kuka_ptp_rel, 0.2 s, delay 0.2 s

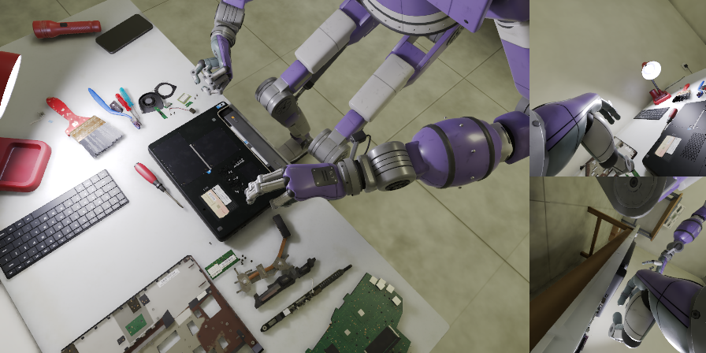R joints 1 40 -20 92 2 40 -70, 329 -213 35, 99 1 -17, -1 100 0, 6, tips 17 32 107, 18 62 108, 7 44 74, -10 40 66. L joints 7 42 -10 124 33 -7 -5, 427 163 150, 53 -30 -79, -69 39 -61, 71, tips 15 -4 125, 24 -89 126, 7 -90 125, -10 -40 66. Torso joints 226. Base. Camera 655 340 788, -35 -30 -89, -76 65 8

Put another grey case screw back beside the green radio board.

R: GRIP(5.3)
L: GRIP(70.4)
